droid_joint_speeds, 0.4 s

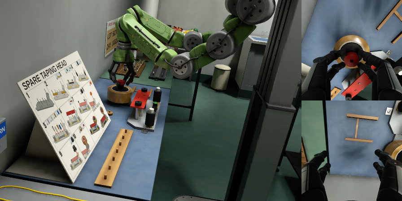R joints 0 3 62 48 119 149 22, 554 -197 130, 0 0 -100, -13 99 0, 116, tips 19 -67 147, 18 66 147, -18 66 147, -18 -66 147. L joints -21 31 7 79 107 162 163, 554 12 106, 0 0 -100, -82 -57 0, 31, tips 18 23 147, 18 -24 147, -18 -24 146, -18 23 146. Torso joints 776. Base. Camera 321 1301 525, 6 -93 -35, -99 -12 13

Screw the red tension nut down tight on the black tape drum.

[0.00, 0.00, 0.00, 0.00, 0.00, 0.00, 0.00, 0.08, 0.000, 0.000, 0.000, 0.000, 0.000, 0.000, 0.000, 0.000, 0.000, 0.000, 0.000, 0.000, 0.00, 0.00, 0.00, -0.01, 0.00, 0.00, -0.01, 0.85, 0.000, -0.016, -0.002, 0.000, 0.014, 0.001, 0.000, 0.012, 0.002, 0.000, -0.010, 0.000, 0.000, 0.000, 0.000, 0.000]
